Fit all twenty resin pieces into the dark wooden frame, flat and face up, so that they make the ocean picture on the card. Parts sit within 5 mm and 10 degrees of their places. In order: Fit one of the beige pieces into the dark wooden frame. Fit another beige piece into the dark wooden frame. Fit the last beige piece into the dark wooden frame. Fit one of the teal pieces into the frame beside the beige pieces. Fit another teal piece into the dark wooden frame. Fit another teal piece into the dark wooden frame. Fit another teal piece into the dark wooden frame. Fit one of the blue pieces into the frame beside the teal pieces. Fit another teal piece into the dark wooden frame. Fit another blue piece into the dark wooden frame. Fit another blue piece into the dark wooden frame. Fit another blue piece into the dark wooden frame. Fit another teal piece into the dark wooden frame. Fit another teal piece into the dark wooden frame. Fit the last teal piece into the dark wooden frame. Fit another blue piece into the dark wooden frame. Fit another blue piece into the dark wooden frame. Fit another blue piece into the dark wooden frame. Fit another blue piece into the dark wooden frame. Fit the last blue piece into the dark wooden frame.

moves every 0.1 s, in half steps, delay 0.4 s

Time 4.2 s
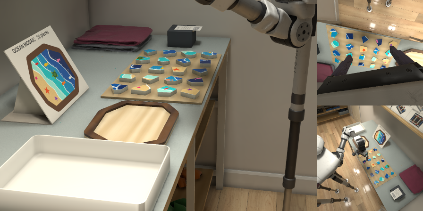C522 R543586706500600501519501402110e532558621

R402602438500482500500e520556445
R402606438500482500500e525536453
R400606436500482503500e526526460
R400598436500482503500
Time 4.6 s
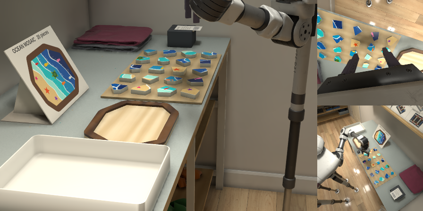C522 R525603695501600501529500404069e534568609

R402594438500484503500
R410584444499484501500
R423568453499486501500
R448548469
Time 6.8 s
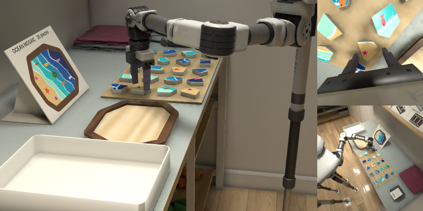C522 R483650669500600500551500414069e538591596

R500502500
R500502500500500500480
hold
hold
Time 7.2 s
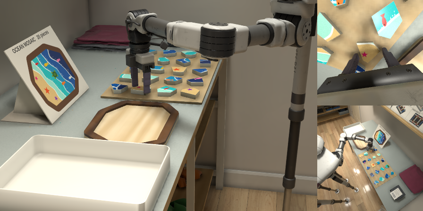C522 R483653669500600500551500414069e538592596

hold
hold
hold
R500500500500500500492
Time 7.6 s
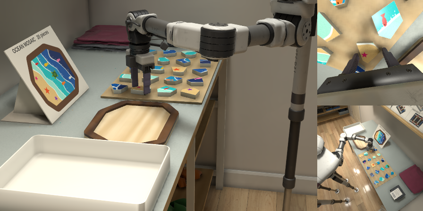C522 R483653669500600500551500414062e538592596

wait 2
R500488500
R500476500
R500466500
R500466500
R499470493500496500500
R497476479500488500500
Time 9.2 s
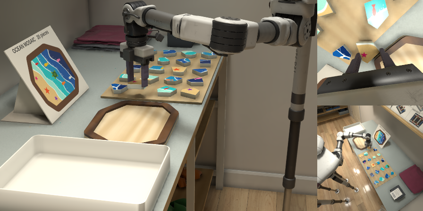C522 R480644654499600500574501433055e546587590

R481500373499430501500
R479500374500430500500
R479500374500430500500
R480500376500432500500
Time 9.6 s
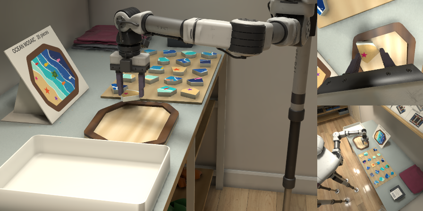C522 R476643628500600501597500477055e556586583

R483502387499438501500
R484506404499448501500
R488508436499464501500
R492506464500480500500
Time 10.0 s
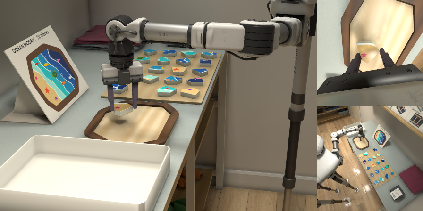C522 R472644601500600501596500528055e561586580

R497506487
R500504497500498500500
hold
hold
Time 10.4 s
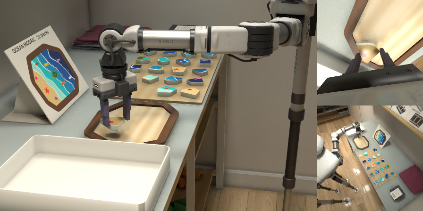C522 R468645581499600500579500561055e560587580

hold
hold
hold
R499504499497500500500
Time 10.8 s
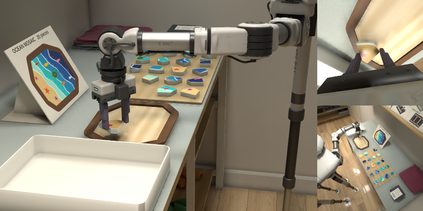C522 R468645579499600500577500564055e560588580

R499510496
R499510496497500500500
R500508497
R500508500
R500512500
R500516500
R500518500
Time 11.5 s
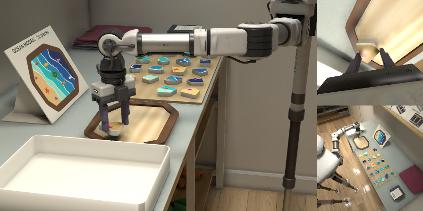C522 R468647579499600499577501564055e560588580

R500516500
R499512499
R499506499
hold
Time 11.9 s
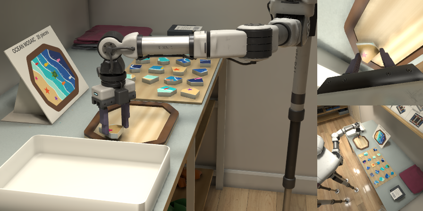C522 R468649579499600498577501564055e560589580

R500500500
R500502500500500500510
R500502500500500500506
hold
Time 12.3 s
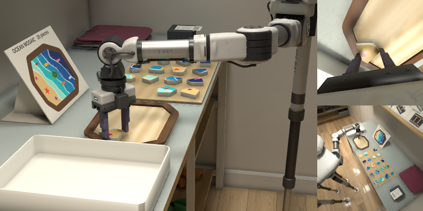C522 R468652578499600499577501564055e559591580

hold
hold
hold
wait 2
R500488500
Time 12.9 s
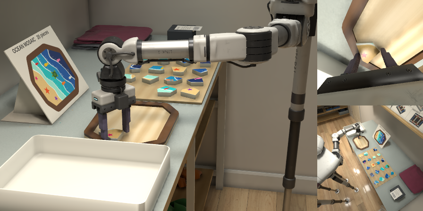C522 R468652578499600499577501564061e559591580

R500478500
R500470500
R499470501
R502472509500504500500
R509478522500510500513
R518486548500526500500
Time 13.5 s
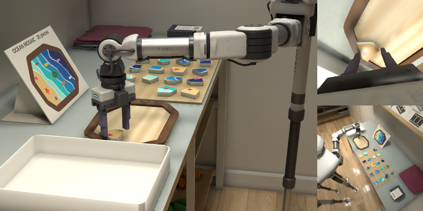C522 R468649578499600498577502564061e559590580

R528494577499540499500
R536498604500552497500e519498491
R541498619501558499500e515502492
R544500624501562499500e513502494
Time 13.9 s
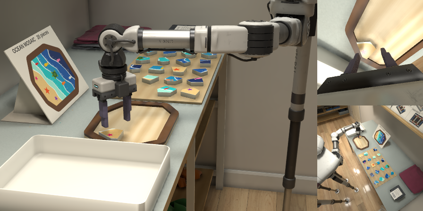C522 R469644581499600498580502560061e560587580

R545500626501564499500
R545502629500564497500
R545502629500564497500
R545500629501564499500
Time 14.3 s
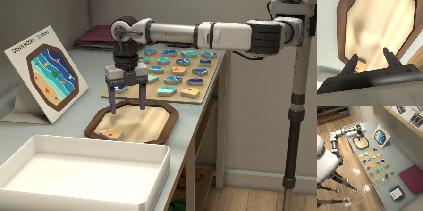C522 R477643603499600498596501526074e564586578

R544500627501564499500
R544502627501564499500
R544502627501564499500
R545500626501562499500
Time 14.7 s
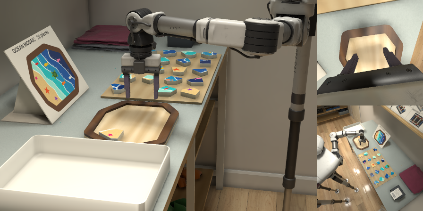C522 R486644629499600498598500481074e563585579

R545498626501562499500
R544500624501564499500
R542500626500564500500
R544500627500562500500
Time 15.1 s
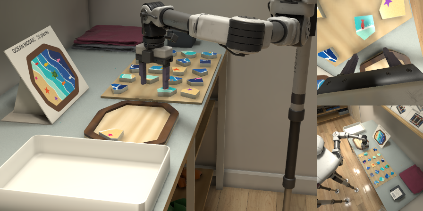C522 R494644652499600499583500444074e555585584

R545500626500562500500
R545502626501562499500
R544502624501562499500
R539508613501556499500
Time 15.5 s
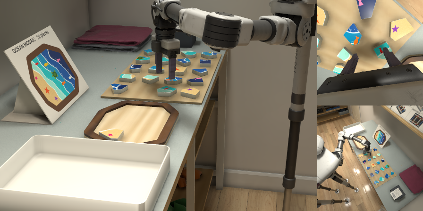C522 R505643682499600499544500410074e540585595

R533514594500548500500
R522518564500532500500
R513516536500518500500
R505514514
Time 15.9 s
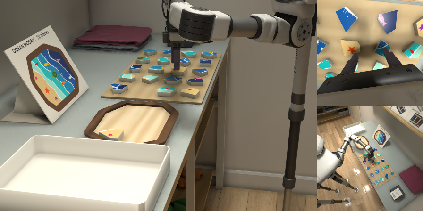C522 R515644708499600500501500400074e525585614

R501510504
hold
hold
hold
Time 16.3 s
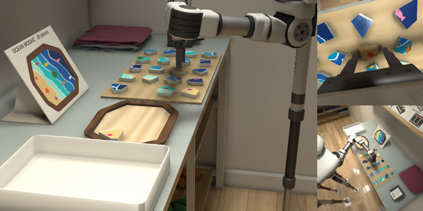C522 R519647719499600499480499402074e518586628

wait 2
R500506500
R500512500501500499500
R500518500e499518499
R501518499e499520499
R503516500e499512499
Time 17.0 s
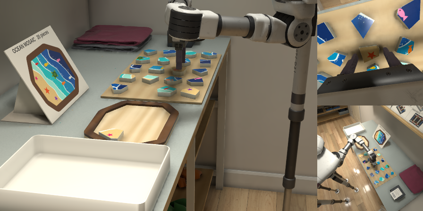C522 R519648719499600500481500402074e518587628

R500512500
hold
R500504500
hold
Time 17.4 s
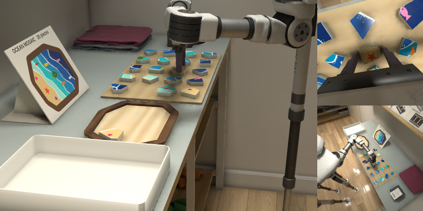C522 R519651719500600500481500402074e518590628

R500502500500502500479
hold
hold
hold
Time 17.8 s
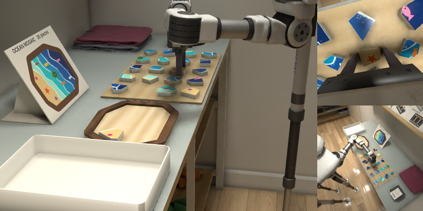C522 R519653719500600500481500402074e518591628

hold
hold
R500500500500500500492
hold
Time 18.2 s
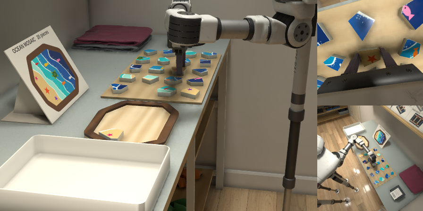C522 R519653719500600500480500402060e518591628

hold
R500488500
R500476500
R500468500
R499466499
R498470491500494500500
R494476478500486500500
R485484450500468500500
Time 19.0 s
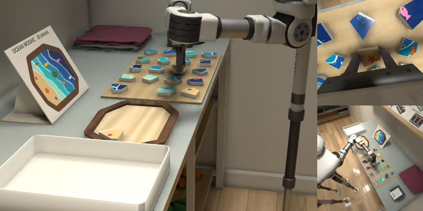C522 R519650719500600500480500402059e518590628

R476492419500450500500
R469498393500434500500
R466498380500424500500
R463500375499418499500
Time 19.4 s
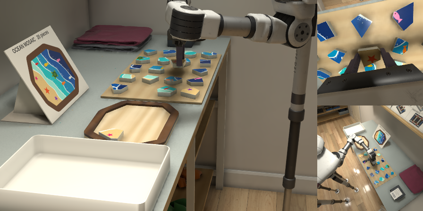C522 R519645718500600500484500401059e519586626

R464500372499418499500
R464500372500418500500
R462498373499418501500
R462500373499418501500
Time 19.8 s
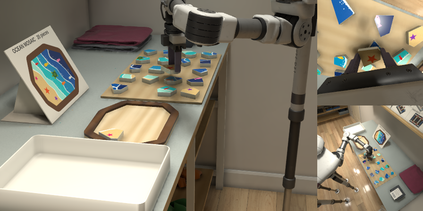C522 R511644694500600501535501406059e529585607

R462500373497420500500
R464500372500420500500
R464498372500418500500e564500464
R463500375499418501500e558500469
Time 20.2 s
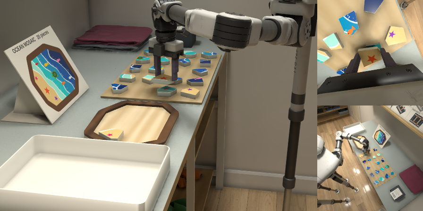C522 R503644668500600500582500442059e546584590

R463500375499420501500e545500479
R462500373499420501500
R462500373500418500500
R462498373500418500500
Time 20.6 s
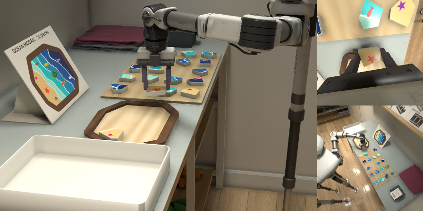C522 R496644644500600501599500490059e561583580

R462498373499420501500
R462500373499420501500
R462500376499420501500
R467504388499428501500
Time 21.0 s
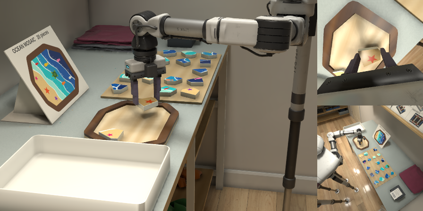C522 R487644615500600501585500553059e570583576

R470506406499440501500
R480510438499458501500
R486510467497476500500
R495508488
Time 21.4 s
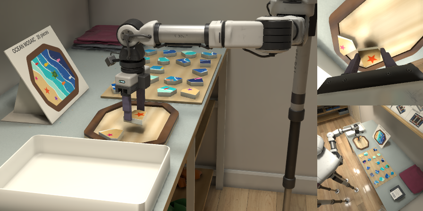C522 R479644589500600500541500591059e570583576

R497504497500498500500
hold
hold
hold
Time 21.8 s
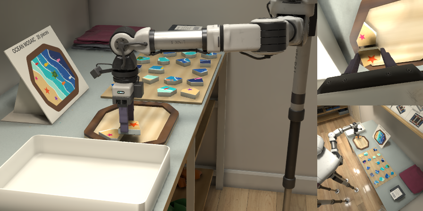C522 R476646577500600499516501599059e567584577

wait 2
R501504501
R501508501499502501500
R500508500
R500506500
